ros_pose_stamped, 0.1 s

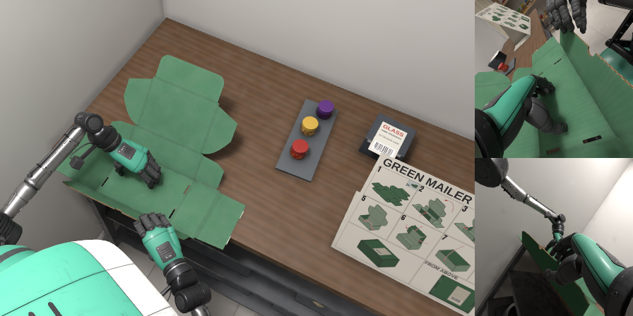R 333 169 66, 36 66 -66, 35 56 75, 31, tips 15 24 124, 21 70 125, 4 70 125, -13 70 122, -28 72 109. L 472 288 16, 2 -1 -100, -10 100 -1, 79, tips 15 1 124, 21 -92 125, 4 -93 125, -13 -94 121, -27 -92 108. Base. Camera 39 -180 1124, 48 19 -85, 45 -89 5
right_pose: {position: {x: 0.3335, y: 0.1691, z: 0.0659}, orientation: {x: 0.242, y: 0.878, z: 0.402, w: 0.093}}
right_gripper: {position: 0.0312}
right_thumb: {thumb_x: 0.0147, thumb_y: 0.0239, thumb_z: 0.1244}
right_index: {index_x: 0.0210, index_y: 0.0700, index_z: 0.1253}
right_middle: {middle_x: 0.0040, middle_y: 0.0701, middle_z: 0.1254}
right_ring: {ring_x: -0.0125, ring_y: 0.0703, ring_z: 0.1220}
right_little: {little_x: -0.0278, little_y: 0.0722, little_z: 0.1094}
left_pose: {position: {x: 0.4715, y: 0.2880, z: 0.0163}, orientation: {x: -0.048, y: 0.999, z: -0.005, w: 0.009}}
left_gripper: {position: 0.0786}
left_thumb: {thumb_x: 0.0151, thumb_y: 0.0009, thumb_z: 0.1238}
left_index: {index_x: 0.0212, index_y: -0.0923, index_z: 0.1254}
left_middle: {middle_x: 0.0039, middle_y: -0.0930, middle_z: 0.1247}
left_ring: {ring_x: -0.0126, ring_y: -0.0935, ring_z: 0.1214}
left_little: {little_x: -0.0270, little_y: -0.0925, little_z: 0.1079}
base: {forward: 0.0000, left: 0.0000, turn_left: 0.000}

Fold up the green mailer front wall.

right_pose: {position: {x: 0.3349, y: 0.1471, z: 0.0622}, orientation: {x: 0.259, y: 0.866, z: 0.413, w: 0.111}}
right_gripper: {position: 0.0317}
right_thumb: {thumb_x: 0.0148, thumb_y: 0.0238, thumb_z: 0.1244}
right_index: {index_x: 0.0209, index_y: 0.0704, index_z: 0.1253}
right_middle: {middle_x: 0.0039, middle_y: 0.0698, middle_z: 0.1254}
right_little: {little_x: -0.0277, little_y: 0.0724, little_z: 0.1093}
left_pose: {position: {x: 0.4705, y: 0.2889, z: 0.0051}, orientation: {x: -0.047, y: 0.999, z: -0.003, w: 0.004}}
left_gripper: {position: 0.0772}
left_thumb: {thumb_x: 0.0151, thumb_y: -0.0004, thumb_z: 0.1241}
left_index: {index_x: 0.0211, index_y: -0.0932, index_z: 0.1254}
left_middle: {middle_x: 0.0041, middle_y: -0.0922, middle_z: 0.1248}
left_ring: {ring_x: -0.0127, ring_y: -0.0933, ring_z: 0.1214}
left_little: {little_x: -0.0281, little_y: -0.0947, little_z: 0.1068}
base: {forward: 0.0000, left: 0.0001, turn_left: 0.000}
